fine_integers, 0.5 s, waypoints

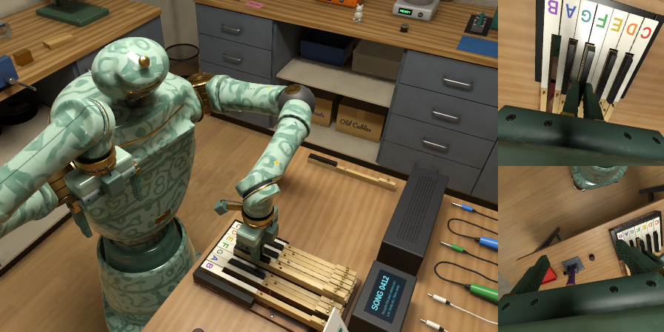R 345 -225 1105, 0 0 -100, 0 100 0, 110. L 521 2 895, 0 0 -100, -18 98 0, 9. Base. Camera 903 -477 1707, -49 57 -66, 77 64 -1
34537,-22467,110549,-4,-31402,-5,11000,52114,164,89490,-2807,31264,-19,924,0,0,0

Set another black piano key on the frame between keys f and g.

34533,-22477,110534,-12,-31411,-1,11000,52106,197,88193,-2717,31242,-49,0,2,3,1
